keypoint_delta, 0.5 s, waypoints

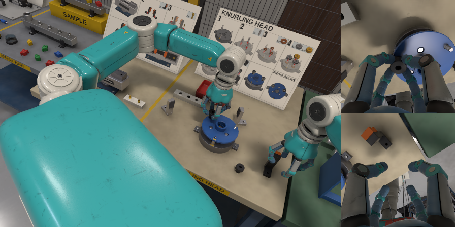R 391 546 373, 0 100 -1, -32 -1 -95, 50, tips 0 -32 123, 32 0 123, 0 31 123, -32 0 123. L 224 591 594, 0 100 0, 100 0 2, 21, tips 0 17 123, 17 0 123, 0 -17 123, -18 0 123. Base. Camera 681, 9 72 69, 99 -13 0

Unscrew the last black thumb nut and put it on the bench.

R500500500502500504499500495t500500500i500500500m500501500r499500500 L501499499468501522532501475t500484492i478500487m500524486r525500486 B500500500
